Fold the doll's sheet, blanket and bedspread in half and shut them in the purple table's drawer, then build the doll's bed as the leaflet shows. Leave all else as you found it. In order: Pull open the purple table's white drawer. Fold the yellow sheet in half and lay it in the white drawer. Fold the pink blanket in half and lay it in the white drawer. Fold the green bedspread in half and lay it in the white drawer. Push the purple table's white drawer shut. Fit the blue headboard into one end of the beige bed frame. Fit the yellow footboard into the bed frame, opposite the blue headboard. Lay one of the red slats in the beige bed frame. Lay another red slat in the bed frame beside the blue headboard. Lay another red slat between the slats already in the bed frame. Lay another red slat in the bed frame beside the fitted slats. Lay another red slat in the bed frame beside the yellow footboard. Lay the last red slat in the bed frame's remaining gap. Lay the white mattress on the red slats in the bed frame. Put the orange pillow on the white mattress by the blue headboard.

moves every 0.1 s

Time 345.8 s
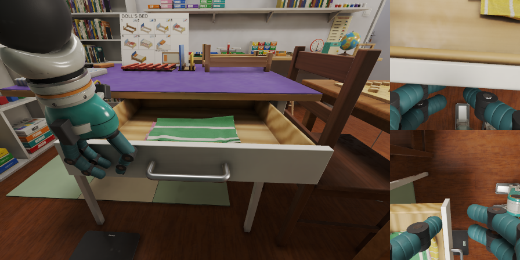C528 R580485297501600509497509400025t500478645i512521646m488521647e638434246 L466549311500598522600500497016t500517645i512484647m488484647e403450300 E503529

L501500520503500499500
L501500520503500499500
L501500520504500500500e503497502
L501499520504500500500i500499500
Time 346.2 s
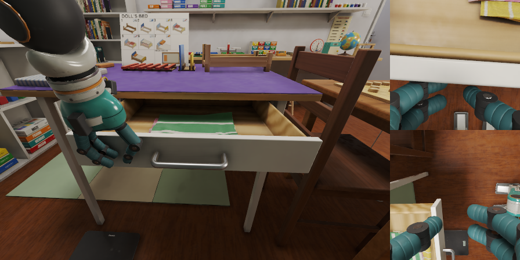C528 R580485297501600509497509400025t500478645i512521646m488521647e638434246 L466549318501597525600500497015t500517645i512485647m488484647e404450301 E503529

L502499520504500500500
L501499520504501500500
L501499520504501500500
L501499520504500500500
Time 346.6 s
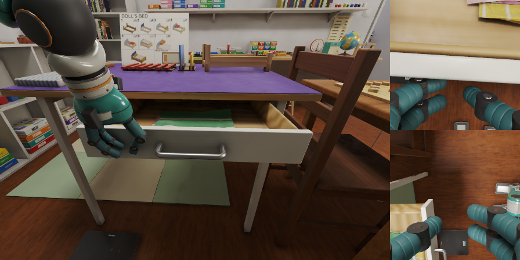C528 R580485297501600509497509400025t500478645i512521646m488521647e638434246 L466549326501595530600500497016t500517645i512484647m488484647e405450301 E503529

L501499520504500500500
L501499520504500500500
L501499520504500500500
L502499520505500500500e505500503
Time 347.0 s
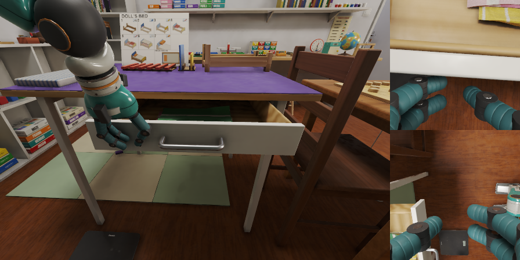C528 R580485297501600509497509400025t500478645i512521646m488521647e638434246 L467549333501594534600500497016t500517645i512484646m488484647e406451302 E503529

L502499520e506499503
L501499520504501500500e504500502
L501499520504501500500i500501500e504500502
L501500519504500500500
